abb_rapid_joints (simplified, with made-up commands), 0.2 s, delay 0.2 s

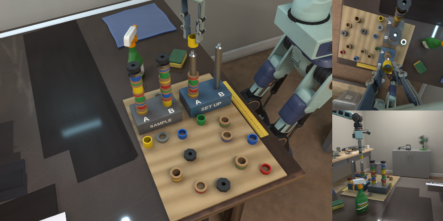R joints 3 23 22 87 -9 71 -16, 525 113 334, 0 0 -100, 58 -81 0, 32. Torso joints 381. Camera 767 851 834, -12 -67 -74, -96 26 -8
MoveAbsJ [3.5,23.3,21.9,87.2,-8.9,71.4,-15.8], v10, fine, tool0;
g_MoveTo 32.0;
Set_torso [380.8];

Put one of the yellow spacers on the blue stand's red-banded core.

MoveAbsJ [3.4,23.7,21.8,87.8,-9.0,70.3,-15.8], v30, fine, tool0;
g_MoveTo 27.3;
